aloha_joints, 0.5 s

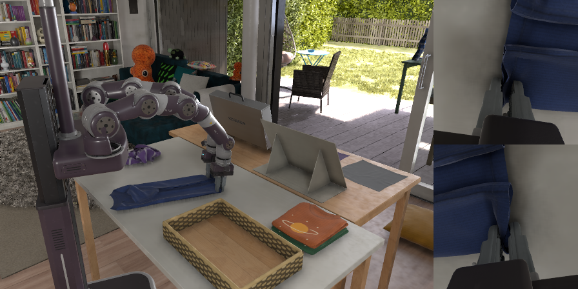R joints -13 77 14 50 2 45 -78, 532 -69 815, -12 0 -99, 99 0 -12, 12. L joints -13 83 1 57 2 46 -79, 536 75 815, -13 0 -99, -99 0 13, 13. Torso joints 803. Base. Camera 45 -1383 1602, 31 87 -38, 94 -34 0
[-0.224, 1.453, 0.016, 0.993, 0.037, 0.805, -1.374, 0.13, -0.235, 1.338, 0.245, 0.877, 0.041, 0.794, -1.366, 0.13, 0.803, 0.000, 0.000, 0.000]

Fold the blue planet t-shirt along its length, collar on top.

[-0.225, 1.434, 0.033, 1.024, 0.039, 0.777, -1.374, 0.04, -0.236, 1.318, 0.261, 0.902, 0.044, 0.772, -1.368, 0.05, 0.803, 0.000, 0.000, 0.000]
